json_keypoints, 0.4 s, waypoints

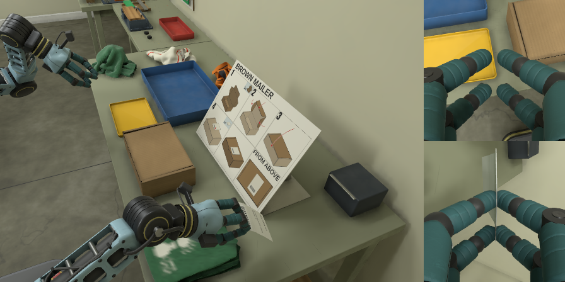R 672 -407 1016, 85 2 -52, 52 -11 85, 0, tips 19 -3 130, 19 7 131, -19 6 130, -19 -5 130. L 466 198 1093, 69 -14 -71, -21 -98 0, 4, tips 19 10 131, 19 -10 131, -19 -10 131, -19 10 131. Base. Camera 440 -747 1579, 33 69 -64, 91 -41 2
{"right": {"points": [569.5, -409.2, 1078.4, 666.9, -405.6, 1007.7, 677.2, -407.8, 1024.6], "thumb": [18.5, -3.4, 130.4], "index": [18.6, 7.2, 130.6], "middle": [-18.6, 6.0, 129.9], "ring": [-18.6, -5.0, 129.8]}, "left": {"points": [382.4, 215.0, 1177.6, 463.1, 186.1, 1092.8, 468.0, 209.5, 1092.8], "thumb": [18.5, 10.0, 131.0], "index": [18.6, -10.0, 130.8], "middle": [-18.6, -10.3, 131.4], "ring": [-18.6, 10.1, 131.3]}, "base": [0.0, 0.0, 0.000]}

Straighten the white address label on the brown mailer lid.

{"right": {"points": [532.2, -281.5, 1086.5, 628.9, -270.8, 1015.5, 639.6, -272.2, 1032.7], "thumb": [18.5, 10.6, 122.5], "index": [18.6, -16.2, 116.3], "middle": [-18.6, -13.6, 118.9], "ring": [-18.6, 14.0, 118.7]}, "left": {"points": [434.7, 207.7, 1164.2, 505.5, 171.2, 1073.7, 513.5, 194.0, 1074.0], "thumb": [18.5, 10.3, 131.1], "index": [18.6, -10.4, 130.9], "middle": [-18.6, -9.8, 130.9], "ring": [-18.6, 10.1, 130.8]}, "base": [-0.1, 0.1, 0.000]}
